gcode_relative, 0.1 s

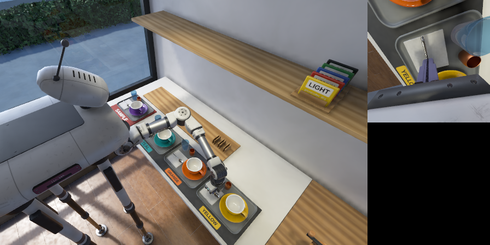R 531 -436 62, 1 0 -100, 100 -8 1, 3. Base. Camera 87 -672 1123, 46 52 -72, 76 -65 1

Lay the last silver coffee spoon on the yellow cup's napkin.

G91 G1 X-0.8 Y-0.6 Z-7.8 A0.2 B0.4 C0.8 S0.3
